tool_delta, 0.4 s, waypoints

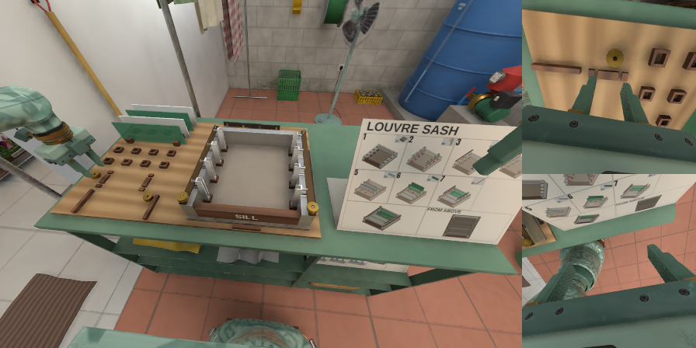R 388 185 167, 1 100 -1, 99 -1 -10, 110. L -538 415 373, 1 100 0, 22 0 97, 37. Base. Head 5 50. Camera 1243, 0 77 64, 100 0 0

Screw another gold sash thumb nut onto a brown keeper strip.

R500500500 L532501506500501466500 B500500500
